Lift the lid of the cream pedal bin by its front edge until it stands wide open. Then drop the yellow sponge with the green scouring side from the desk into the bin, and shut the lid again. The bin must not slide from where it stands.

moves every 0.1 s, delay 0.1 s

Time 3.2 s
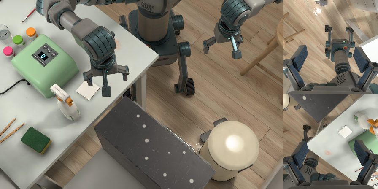C567 R472742363499600500401499483096e428719423 L568764401501600500401501484096e628727452

B503490507
B503490508
B504490508
B504490508
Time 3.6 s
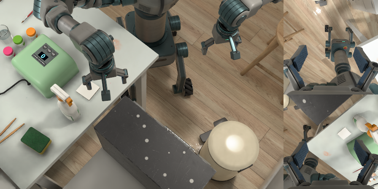C567 R471742361499600500402499481096e427719419 L566764401501600500402501481096e625727452

B503490508
B503490508
B503490507
B503490507
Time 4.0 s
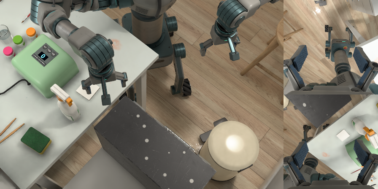C567 R471742357499600500402499479096e425719415 L565763400501600500402501479096e622727453

B503491507
B503491507
B503492506
B503492506
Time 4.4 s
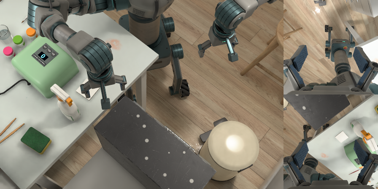C567 R470742354499600500403499477096e423719411 L563764399501600500403501477096e620727453

B503492506
B502493505
B502494504
B502495504
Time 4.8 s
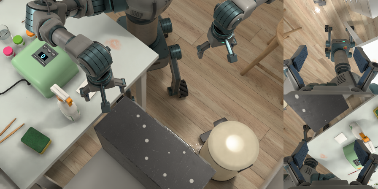C567 R470742352499600500403499475096e422719407 L562764398501600500403501475096e617727453

B501496504
B501497503
B501497502
hold
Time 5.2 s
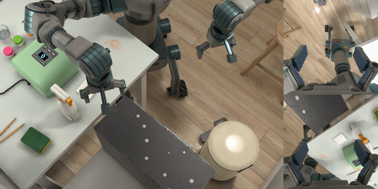C567 R470742351499600500403499474096e421719406 L562763398501600500403501475096e617727453

hold
hold
hold
hold
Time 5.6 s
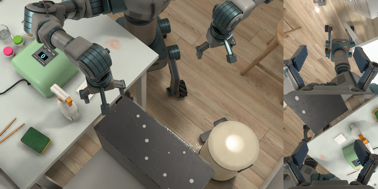C567 R470742351499600500403499474096e421719405 L562764398501600500403501474096e616727453

hold
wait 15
R493501497500504500500
R486505492499509500500
R478509487499513500500
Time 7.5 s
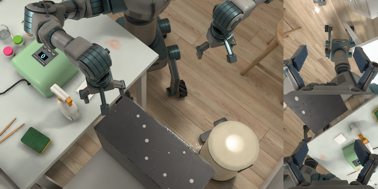C567 R468743349499600500402499478096e420720405 L562764398501600500403501474096e616727453

R472511484499517500500
R470511482498518500500
R469511482498518500500
R469511482498519500500e494507497
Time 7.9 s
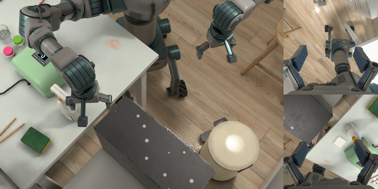C567 R456748342499600498400499503096e414724404 L562764398501600500403501474096e616727453

R470511482498519500500e495509495
R470511483498518501500e495514491
R470512483498518501500
R470512482498518501500
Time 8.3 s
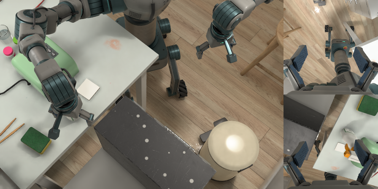C567 R444753335499600497404500528096e411727403 L562763398501600500403501474096e616727453

R471511482498518501500
R471511482498518501500
R471511483498518502500
R471511484498519502500
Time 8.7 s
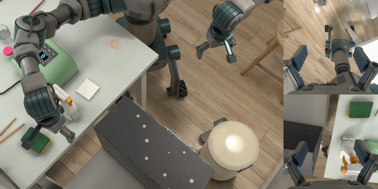C567 R431759326497600495415500553096e410732401 L562764398501600500403501474096e616727453

R473511485498519502500
R476512489498518501500
R479512492498518502500
R482513497499518502500
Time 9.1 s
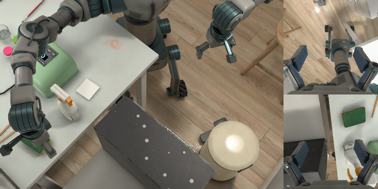C567 R419765319494600495434500575096e411735398 L562764398501600500403501474096e616727453

R486513501499518502500
R489513504498518502500
R491513507499518501500
R492514509499518501500
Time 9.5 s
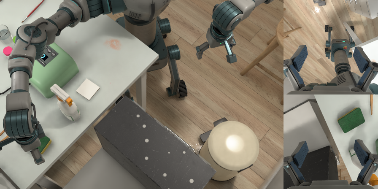C567 R412771318490599496457499590096e408738398 L562764398501600500403501474096e616727454

R492515510499518501500e488511500
R492514510500518501500e490514499
R493514510500518502500e492512499
R493514510500519502500e494508500
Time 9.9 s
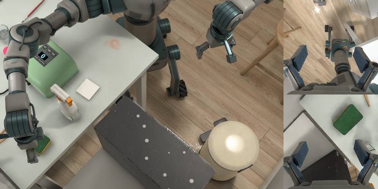C567 R408779321487599498483500599096e402742400 L562764398501600500403501474096e617727453

R493514510500519501500
R493514509500518501500
R492515509500518502500
R492514510500518502500
